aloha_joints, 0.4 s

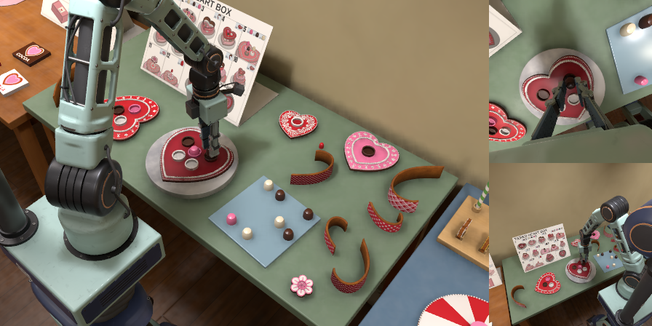R joints -25 27 -18 123 14 32 13, 419 67 78, -1 -1 -100, -27 -96 1, 24. Torso joints 418. Base. Camera -253 -627 1074, 51 44 -74, 65 -76 -1
[-0.438, 0.472, -0.306, 2.150, 0.250, 0.562, 0.221, 0.17, 0.418, 0.000, 0.000, 0.000]

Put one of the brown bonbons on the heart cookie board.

[-0.430, 0.474, -0.297, 2.150, 0.262, 0.558, 0.212, 0.17, 0.418, 0.000, 0.000, 0.000]
